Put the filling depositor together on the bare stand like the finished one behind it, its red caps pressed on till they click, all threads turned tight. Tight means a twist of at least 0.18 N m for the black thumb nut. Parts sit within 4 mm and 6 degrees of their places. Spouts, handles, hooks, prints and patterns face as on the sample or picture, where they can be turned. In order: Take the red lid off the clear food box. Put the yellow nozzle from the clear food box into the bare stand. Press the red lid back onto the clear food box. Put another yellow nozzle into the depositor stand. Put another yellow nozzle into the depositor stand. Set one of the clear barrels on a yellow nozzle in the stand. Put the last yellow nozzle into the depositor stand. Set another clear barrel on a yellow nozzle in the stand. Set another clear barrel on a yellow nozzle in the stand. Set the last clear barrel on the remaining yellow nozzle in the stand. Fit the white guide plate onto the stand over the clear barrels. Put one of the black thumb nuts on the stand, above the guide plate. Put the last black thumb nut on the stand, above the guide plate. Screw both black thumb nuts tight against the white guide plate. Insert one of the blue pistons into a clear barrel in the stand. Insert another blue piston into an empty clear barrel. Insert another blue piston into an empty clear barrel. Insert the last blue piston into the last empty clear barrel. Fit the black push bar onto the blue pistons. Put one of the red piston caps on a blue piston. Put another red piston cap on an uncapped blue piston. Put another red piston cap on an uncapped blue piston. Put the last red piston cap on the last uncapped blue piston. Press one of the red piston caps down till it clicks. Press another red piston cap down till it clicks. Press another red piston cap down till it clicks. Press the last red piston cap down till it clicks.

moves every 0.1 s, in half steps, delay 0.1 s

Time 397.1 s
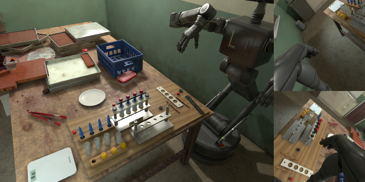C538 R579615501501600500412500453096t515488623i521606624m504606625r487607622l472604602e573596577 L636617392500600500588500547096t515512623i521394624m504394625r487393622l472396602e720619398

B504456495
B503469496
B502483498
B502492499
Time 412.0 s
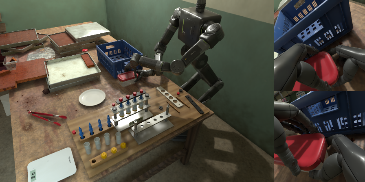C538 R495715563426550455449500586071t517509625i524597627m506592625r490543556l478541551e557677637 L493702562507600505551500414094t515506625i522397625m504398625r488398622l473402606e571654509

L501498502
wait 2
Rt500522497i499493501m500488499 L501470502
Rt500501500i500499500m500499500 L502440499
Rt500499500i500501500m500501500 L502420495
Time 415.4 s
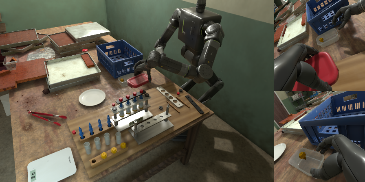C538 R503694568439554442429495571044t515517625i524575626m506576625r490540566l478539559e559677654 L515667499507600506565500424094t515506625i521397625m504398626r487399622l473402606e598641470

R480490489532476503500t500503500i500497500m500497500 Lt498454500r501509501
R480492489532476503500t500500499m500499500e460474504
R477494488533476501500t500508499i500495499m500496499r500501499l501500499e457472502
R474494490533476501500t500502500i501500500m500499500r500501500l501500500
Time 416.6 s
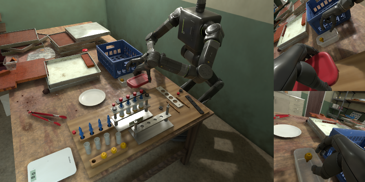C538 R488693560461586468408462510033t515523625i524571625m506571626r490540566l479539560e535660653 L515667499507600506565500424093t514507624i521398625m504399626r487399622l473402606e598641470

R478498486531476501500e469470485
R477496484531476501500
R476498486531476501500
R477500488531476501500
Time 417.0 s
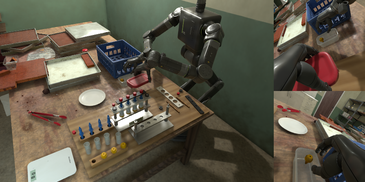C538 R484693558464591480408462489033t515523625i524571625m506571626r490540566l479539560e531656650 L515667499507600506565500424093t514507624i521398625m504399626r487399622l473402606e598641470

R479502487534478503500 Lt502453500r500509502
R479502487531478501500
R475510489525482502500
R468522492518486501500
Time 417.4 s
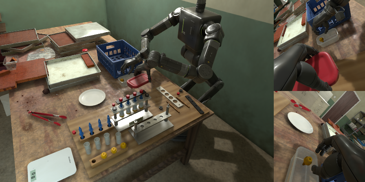C538 R480695556465594495412466466033t515523625i524571625m506571626r490540566l479539560e526650646 L515667499507600506565500424094t515507625i520398625m504399626r487400622l473402606e598641470

R467540495e495496478 Lr500507501
R469548499
R479534503500500500500
R492512501
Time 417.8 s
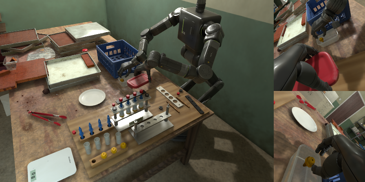C538 R473703555465594499414468460033t515523625i524571625m506571626r490540566l479539560e525649642 L515667499507600506565500424093t515507625i520398625m504399626r487400622l473402606e598641470

hold
hold
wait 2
R496508502498498495500
R493516503494498492500
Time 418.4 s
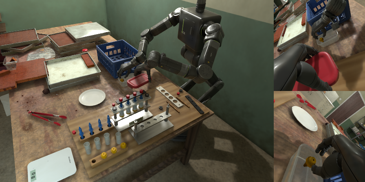C538 R472703554465594499414468460033t515523625i524571625m506571626r490540566l479539560e525649641 L515667499507600506565500424093t515507625i520398625m504399626r487400622l473402606e598641470

R495520504495498493500
R500520504
R506524504
R506528504
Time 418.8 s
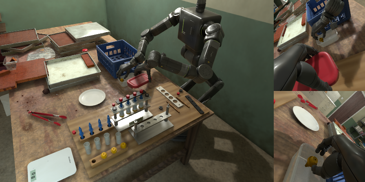C538 R471705554468595496414469460034t515523625i524571625m506573624r490540566l479539560e526650642 L515667499507600506565500424093t515507625i520398625m504399626r487400622l473402606e598641470

R508528503m501498501
R508530503t500503500i500498500m501498501
Rt500506500i500496500m501495500
R498498501t500501500i500501500m500495500 Lt500454500i500526504r501508501
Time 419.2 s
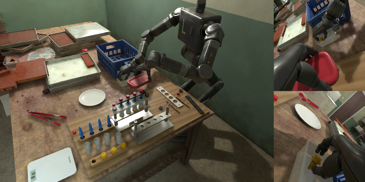C538 R472710555469595496413470460033t515523625i524570625m506572625r490540566l479539560e527652642 L515667499507600506565500424093t515507625i520398625m504399626r487400622l473402606e598642470

Rm500495500
R501496502t500504499i500499500m500499500
Rt501518495i499491498m499495497r500500498l500500498
Rt500503500i500496500m500498500r500500501l500499500
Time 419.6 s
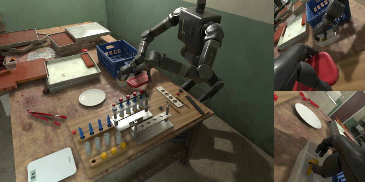C538 R472710554469595496413470460028t515526624i524570625m506567625r490540566l479539560e527652641 L515667499507600506565500424094t515507625i521398625m504399626r487400622l473402606e598641470

Rt500501500m500498500r500500501
Rt501511496i499495499m500493498r500500499l500500499
Rt500498500i500501500m500500501r499500500l500501500
R502496504t499493502i500501501m500503501r500500501
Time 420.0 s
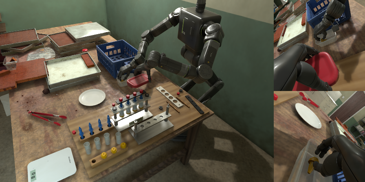C538 R472710554469595496413471460013t516535622i523564625m506563624r490540566l479539559e527652641 L515667499507600506565500424094t515507625i521398625m504399626r487400622l473402606e598641470

Rt499489503r500500501
R502498504
hold
hold
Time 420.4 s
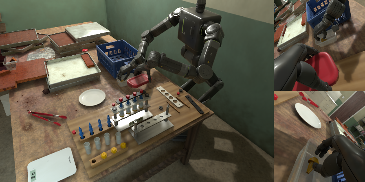C538 R472710555469595497413471460021t515529624i523565626m506565625r490540566l478540559e527652642 L515667499507600506565500424094t515507625i521398625m504399626r487400622l473402606e598641470

hold
R499500503500510491500t500498500i500501500m500501500
R497502503501522482500
R497504503503528477500
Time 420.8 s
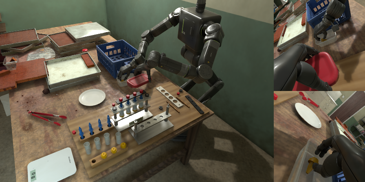C538 R472710555471596497412472462022t515528624i523565626m506566625r490540566l478540559e527652641 L515667499507600506565500424094t515507625i521398625m504399626r487400622l473402606e598641470

R497506503504526479500
R498504505502518486500
R500504504
R502502504
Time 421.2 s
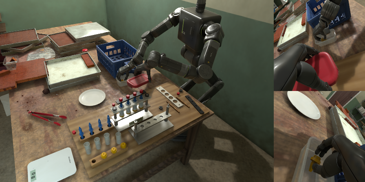C538 R472711555484599503404485477024t515527624i523566626m506566625r490540566l478540559e527651635 L515667499507600506565500424094t515507625i521398625m504399626r487400622l473402606e598641470

Rm500501501
hold
Rt500504500i500495500m500495500
hold
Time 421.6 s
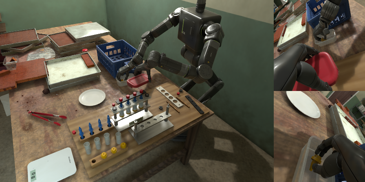C538 R472712556485599503404486477025t515527624i523566626m506567626r490540566l478540559e527651635 L515667499507600506565500424094t515507625i521398625m504399626r487400622l473402606e598641470

hold
Rt501505499i500497499m500497499
Rt502516495i499492497m500492496r500500497l501500498
Rt502515495
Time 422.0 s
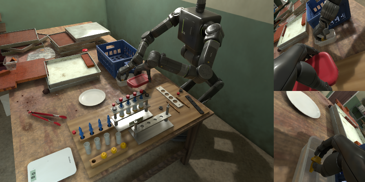C538 R472712556485599503404486477018t515530624i524562626m506563625r490540566l478540559e527651635 L515667499507600506565500424094t515507625i521398625m504399626r487400622l473402606e598641470

Rt501507498i499498499m500496498r500500497l501500497
Ri500498500m499495499r500500497
Rt500506498i500497499m499494498l500500498
Rt500508498i500496499r500501498l500501498
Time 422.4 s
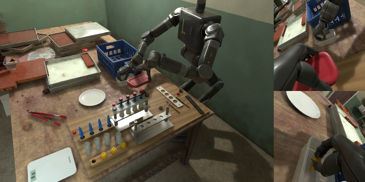C538 R472712556485599503404486477013t516533623i523560625m506563625r490540563l479540556e527651634 L515667499507600506565500424094t515507625i521398625m504399626r487400622l473402606e598641470

Rt500509498i499495499m500493497r500501498
R503498501t500511497m500492497l500501498
R504490500
R507478501t501514496i499494498m500490496r500501498e493490503
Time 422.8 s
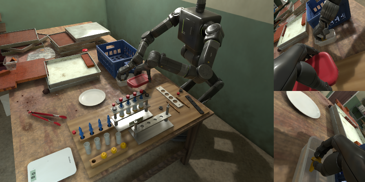C538 R472712555485599503404486477012t515533623i523558625m506562625r490541560l479541554e527651634 L515667499507600506565500424094t515507625i521398625m504399626r487400622l473402606e598641470

R509456500l500500498e487482510
R512436501t500511497i499496499m500492497r500501498l500501498e483476512
R512422501t499508498i500498500m499493498r499501498
R513420501500498500500t499505499i499500500m500495498
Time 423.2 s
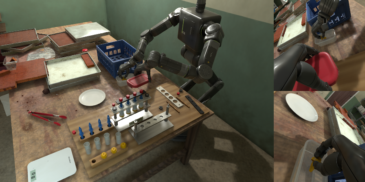C538 R474703555485599503404486477011t516534624i523557625m507562626r490542558l478542552e525649636 L515667499507600506565500424094t515507625i521398625m504399626r487400622l473402606e598641470

R526436504500490500500t499503499i500501500
R539454509500480500500t499502499i500502500m500496498r500500501l500499501
R555476515500470500500t499501499r500499502l501499502
R565490517500464500500t499501500i501502501m500497499r500499503l501499503e499494557
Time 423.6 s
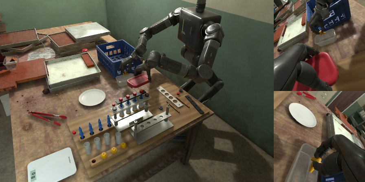C538 R481691556484599501407485466013t515532624i523558625m506562626r490542558l478541552e523645644 L515667499507600506565500424094t515507625i521398625m504399626r487400622l473402606e598641470

R572500519500460500500r500499503l501499503e501494561
R572498519500458500500t499504499i500499500m500496499
R572500519499458498500t499503499i499499499m500497499
R572500519499458498500t499502499
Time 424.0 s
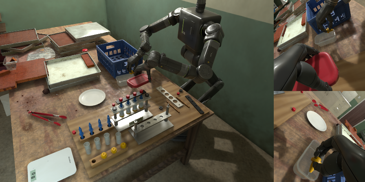C538 R493691559484599497418485444014t515532624i524559625m507562626r490541561l479540555e523644653 L515667499507600506565500424094t515507625i521398625m504399626r487400622l473402606e598642470

R570500519500458500500m500498499r500500501l500500501
R570498519500458500500i500501501
R572500519500458500500t500506499i500499500m499496498e505482541
R569500518499460498500t500508498i500497499m499495498r500500498l500500499e504480538
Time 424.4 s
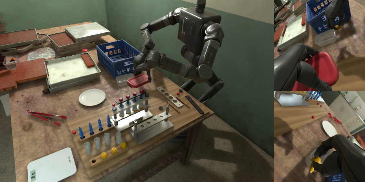C538 R507691562486599493438485423014t515531624i523559625m507562626r490541562l478540556e525643663 L515667499507600506565500424094t515507625i521398625m504399626r487400622l473402606e598641470

R569500518499460498500t500507498l501501498e504480533
R566502517500458500500t500505499i500499500r500500497
R564506516500458500500t499504499m500496498r500501498
R559514515502460499500t499503499i500501500r500501499
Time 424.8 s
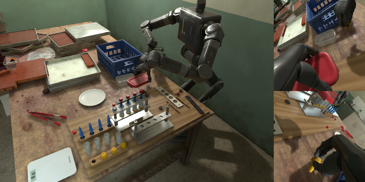C538 R521692565488599489462485409012t515532624i523558625m506562626r490541559l479541554e525639670 L515667499507600506565500424094t515507625i521398625m504399626r487400622l473402606e598641470

R559526515501466497500t499503499i500501500r500500501
R554536513499472498500t499502499m500497499l500499501
R549548511499478498500t499503499i500499500r500499502
R542556510500480500500t500506499m500496499r500500501
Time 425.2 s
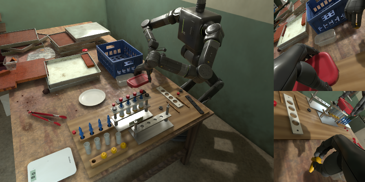C538 R533699568492599487485486402013t515532624i523558625m506562625r490541560l479540555e527639674 L515667499507600506565500424094t515507625i521398625m504399626r487400622l473402606e598641470

R537562510500480500500t500508498i500498499m500495498r500501499l500500499
R535560509500482500500r500501498l500501498
R522538506500488500500t500505499i500499500r500501498e502508495
Rt499503499m500496498e498500496
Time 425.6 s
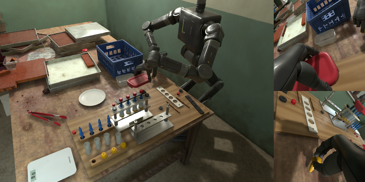C538 R539710569494599486496486401012t515533624i524557624m506562626r490542559l478541553e529642674 L515667499507600506565500424094t515507625i521398625m504399626r487400622l473402606e598641470

Ri500501500l501500501
Rt499502500r500499501
Rt499502500i500502501m500497499r500499502l501499502
R501500502t500503499i500500501r500499502l500499502
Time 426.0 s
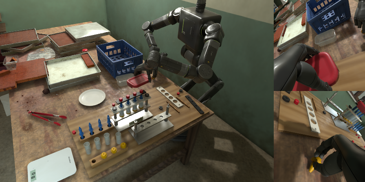C538 R540711569494599486497486401013t515532624i524558624m506561625r490542559l479541554e529642674 L515667499507600506565500424094t515507625i521398625m504399626r487400622l473402606e598641470

R501506502 Lt500455500i498526503r501509501
R501508502t500502499r500500501
R503508501i500501500r500500501
Rt500501500i500501500m500499500
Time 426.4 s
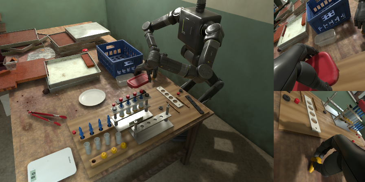C538 R540712569494599486497486401013t515531624i524558625m506561625r490541561l478540556e529643673 L515667499507600506565500424093t515507625i520398625m504399626r487400622l473402606e598641470

R501502502t500501500i500501500m500501500r500500499
Rt500499500m500501500r500500499
Rt500498500i500502500m500502500
Rt500497500m500502500
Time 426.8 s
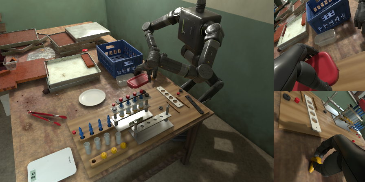C538 R539713569494599486497486401015t515531624i524559625m506563626r490541561l478540556e529644673 L515667499507600506565500424093t515507625i520398625m504399626r487400622l473402606e598641470

Rt500497500i500503500m500503500
Rt500496500i500507500m500504500r500500502l500500502
Rt500498500i500507500r500499503
hold
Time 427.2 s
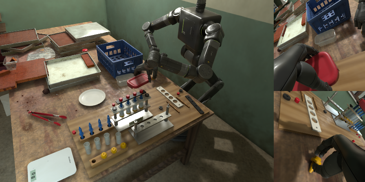C538 R540713569494599486497486401024t515527624i524565625m506567626r490541562l478540557e529644673 L515667499507600506565500424093t515507625i520398625m504399626r487400622l473402606e598641470

Rr500500502l500500502
Rr500500502
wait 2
Rl501499501e491492495
Re482478488
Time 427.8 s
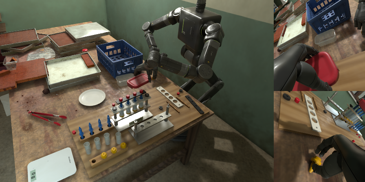C538 R540713570494599486497486401027t515526624i524568625m506568626r490540565l478540559e529643673 L515667499507600506565500424093t515507625i520398625m504399626r487400622l473402606e598641470

Re472466482 Lt499455501i500525504m501513501
Re471462478
Re472462475
R503488501t500495500i500504500m500504499e475462478
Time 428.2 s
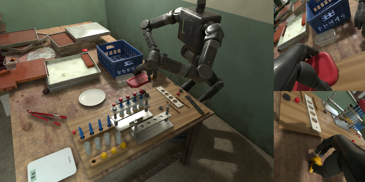C538 R539713570493599486497486401027t515526624i524568625m506568626r490540566l479539560e525638670 L515667499507600506565500424094t515508624i521398625m504399626r488400622l473402606e598641470

R503462501t500492500i500508500m500508499e478456490
R503446501501504502500e487466499
R502452499501516508500e500496504
R502468499503530512500e509526500
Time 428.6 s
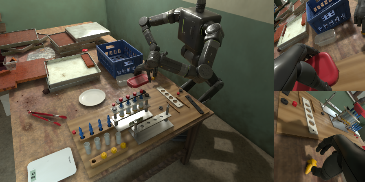C538 R540706569492599486495486401041t515519624i524575625m506575625r490540566l479539560e521630668 L515667499507600506565500424094t515508624i521398626m504400626r488400622l473402606e598641470

R504482500504536514500
R504488498506538515500
R503492497506536515500
R503494497508536514500
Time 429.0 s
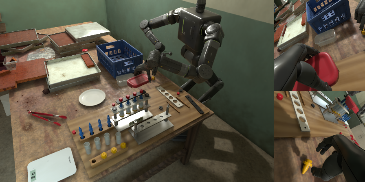C538 R539702569479598494470488405042t515518624i524576625m506576625r490540566l479539560e523639665 L515667499507600506565500424094t515508624i521398626m504400626r488400622l473402606e598641470

R502496499508536514500
R504496498510536513500
R501496497510538513500e510536434
R501498497512538512500
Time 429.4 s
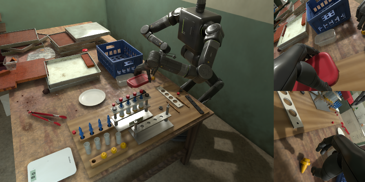C538 R539702569472596505451490414042t515518624i524576625m506576625r490540566l479539560e525646658 L515667499507600506565500424094t515508624i521398626m504400626r488400622l473402606e598641470

R499498498512536512500 Lt501454501
R501498497514536511500
R499498498513538510500
R501500497515538509500
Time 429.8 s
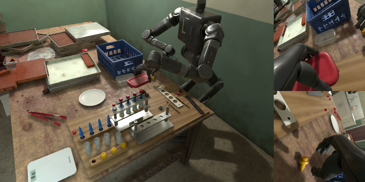C538 R539701569468593520431492428042t515518624i524576625m506576625r490540566l479539560e528653645 L515667499507600506565500424094t515508624i521398626m504399626r488400622l473402606e598641470

R501502497514536507500e510508428
R507502490512530503500e476452401
R503500492511526504500e443374370
R494498501511526506500e453368379
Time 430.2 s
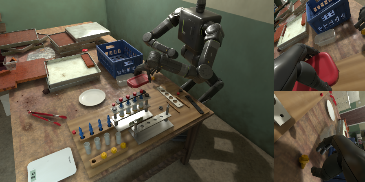C538 R540702568471589535416495445042t515518624i524576625m506576625r490540566l479539560e529653630 L515667499507600506565500424094t515508624i521398626m504399626r488400622l473402606e598641470

R488498507511528506500e483416418
R495502504514530502500e505464441
R498502501514534502500e513470440
R497504499516536502500e516470438
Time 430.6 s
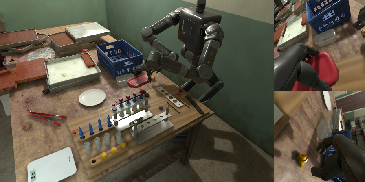C538 R538702568478584550406496465042t515518624i524576625m506576625r490540566l479539560e524634608 L515667499507600506565500424094t515508624i521398626m504399626r488400622l473402606e598642470

R497504497515536500500e520474445
R497508497515536500500e521484454 Lt502454501i498525503r500509502
R496510500515536500500e522492460
R496512500514536498500e522498466
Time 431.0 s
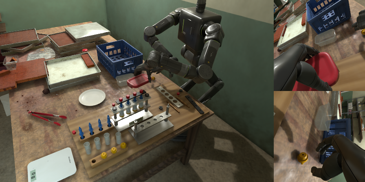C538 R538704568490578561401498486042t515518624i524576625m506576625r490540566l479539560e527630601 L515667499507600506565500424094t515508624i521398626m504400626r487400623l473402606e598641470

R496516500514536498500e524506470 Lm500512500r500507501
R497530499512530497500
R498542501510524498500
R498532501505514498500
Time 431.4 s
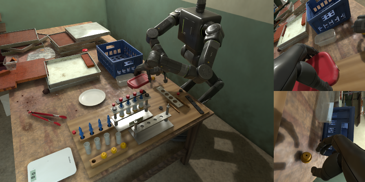C538 R538710568508571570401500511042t515518624i524576625m506576625r490540566l479539560e533634594 L515667499507600506565500424094t516508625i520398625m503400626r487400623l473402606e598641470

hold
R501500502
Lt499454500i500525503r501507501
hold
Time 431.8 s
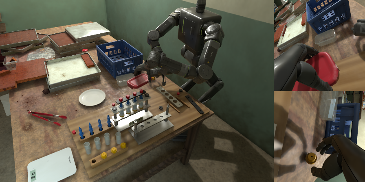C538 R538711568510571570401500514042t515518624i524576625m506576625r490540566l479539560e535635594 L515667499507600506565500424094t516507625i520398625m503400626r487400623l473402606e598641470

hold
R501512502500496500500e507520506
R502526504500494500500t500503500i500497500m500498500e513532510
R504526505t500506500i500495500m500496500e514532507
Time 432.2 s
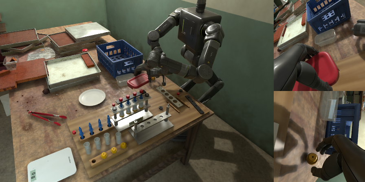C538 R538714568508570570401500511041t515519624i524575625m506575625r490540566l479539560e536639595 L515667499507600506565500424093t516507625i520398625m503399626r487400623l473402606e598641470

R501514502i500495500m500496500e510518502 Lt498455500m501513500
R501506502t500504500i500495500m500496500
Rt500503500i500496500m500496500
Rt501504500m500498500l500500499
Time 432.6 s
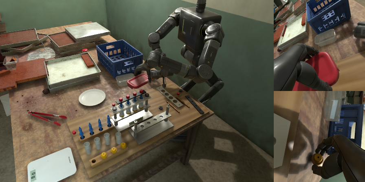C538 R538716568508571570401500511031t515524624i524570625m506571625r490540566l479539560e537641595 L515667499507600506565500424093t515507625i520398625m504399626r487400623l473402606e598641470

Rt502519495i499491498m500492498r500500498l500500498
Rt504531488i498485495m500486494r500500497l501500497
R501480502498498501500t503525491i498487496m500489495e491482495
R499450503498496501500t502521494m499489497r500500497l501500497e477450493
R491424510495490502500t501517495i499489497m499490497r500500497e460428503
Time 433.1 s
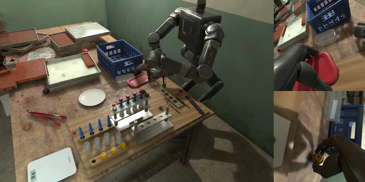C538 R538715568508571570401500510025t515528624i524568625m507569624r491540563l479539557e536640595 L515667499507600506565500424093t515507625i520398625m504399626r487400623l473402606e598641470

R483414521488480503500t501515496i499491498m500492498l500500497e446422526 Lt498455500i500525504
R476418530484470503500t500511497i499493498m500495498r499500497e440432548
R471428533482466504500t500508498i499495499m500496499l500500498e446446561
R471436533482466504500t500506498i499496499m500497499r500501498l500501498e452452565 L493492523500502500500
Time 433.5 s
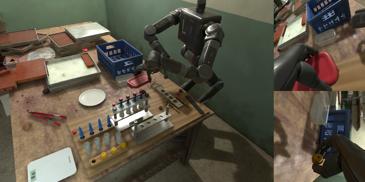C538 R534700571497576565400498497026t515527624i524568625m506568625r491540560l479539554e526625600 L515667499507600506565500424094t514507625i521397625m504399626r487399623l473402606e598641470

R470440531481466502500e459434560 L478484558500508500500
R471446533482466499500t501509498i499495499m500496499r500501499l500501499e462426563 L462488593499514498500
R469448533482468499500t501514497i499493498m500494498r499501499l500501499e467428569 L455502607499516498500
R470452535483468497500t502518496i499491498m500492498e470442585 L454520610499516498500
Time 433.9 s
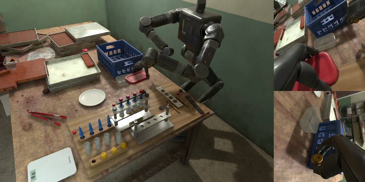C538 R528689576482583552403495474027t515526624i524568625m506568625r490541558l479540552e517613613 L511666508507600506562500421094t514507625i521398625m504399626r487399623l473402606e591641474

R469452533483466497500r500501499l500501499e473446602 L456528609499516498500
R469454533482466495500t501516496r500501499l500501499 L457530606499516498500
R469454533481466495500t501513497i499493499m500494498 L459536605499514498500
R469456533482466493500t501509498i499494499m500496498r500501499 L459540605499514498500
